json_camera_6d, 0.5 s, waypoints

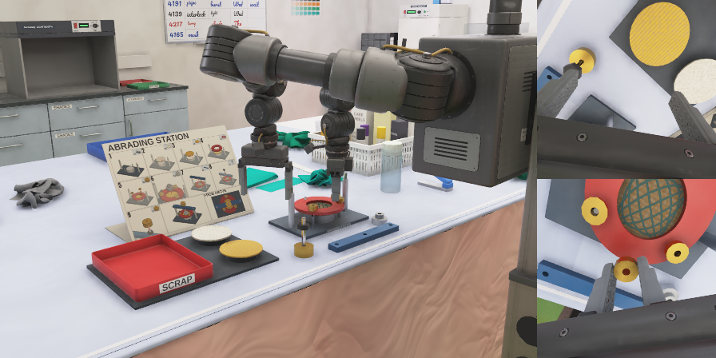R 196 47 1622, 1 96 28, 21 -28 94, 27. L -7 34 1426, 2 96 28, -93 -8 36, 110. Base. Camera 596, -2 -96 -28
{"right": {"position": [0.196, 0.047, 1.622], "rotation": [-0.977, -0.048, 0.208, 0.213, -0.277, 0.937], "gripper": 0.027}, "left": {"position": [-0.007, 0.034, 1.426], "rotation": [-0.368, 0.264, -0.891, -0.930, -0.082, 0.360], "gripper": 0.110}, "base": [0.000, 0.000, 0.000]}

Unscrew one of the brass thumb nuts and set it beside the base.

{"right": {"position": [0.231, 0.121, 1.600], "rotation": [-0.649, -0.198, 0.735, 0.760, -0.195, 0.619], "gripper": 0.014}, "left": {"position": [-0.007, 0.034, 1.426], "rotation": [-0.368, 0.265, -0.891, -0.930, -0.082, 0.359], "gripper": 0.110}, "base": [0.000, 0.000, 0.000]}
